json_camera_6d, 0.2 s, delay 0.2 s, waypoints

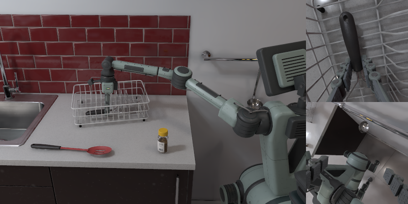R 803 -258 1399, -54 72 44, 81 31 49, 116. L -226 41 1496, -8 89 44, -18 -45 88, 21. Camera 765, 0 -89 -45
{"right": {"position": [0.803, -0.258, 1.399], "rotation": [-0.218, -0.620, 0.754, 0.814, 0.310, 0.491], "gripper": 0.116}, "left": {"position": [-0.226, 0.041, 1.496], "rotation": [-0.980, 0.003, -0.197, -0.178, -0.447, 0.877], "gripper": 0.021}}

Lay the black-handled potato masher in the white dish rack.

{"right": {"position": [0.803, -0.258, 1.399], "rotation": [-0.218, -0.620, 0.754, 0.814, 0.311, 0.491], "gripper": 0.116}, "left": {"position": [-0.225, 0.044, 1.498], "rotation": [-0.979, 0.011, -0.203, -0.187, -0.444, 0.876], "gripper": 0.000}}
